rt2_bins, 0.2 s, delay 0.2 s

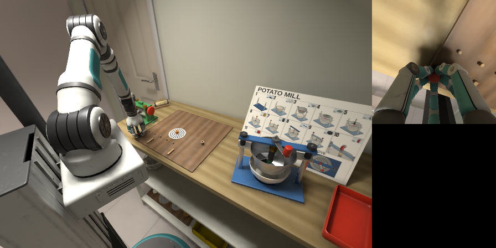R 297 451 1026, 0 0 -100, -18 -98 0, 19, tips 0 -17 145, 16 -5 146, 11 14 145, -11 15 146, -17 -5 146. Base. Camera 96 -456 1650, 44 70 -56, 81 -58 -10

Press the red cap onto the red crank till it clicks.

0 128 128 128 128 128 128 248 128 128 128 128 128 128 128 128 128 128 128 128 128 128 128 128 128 128
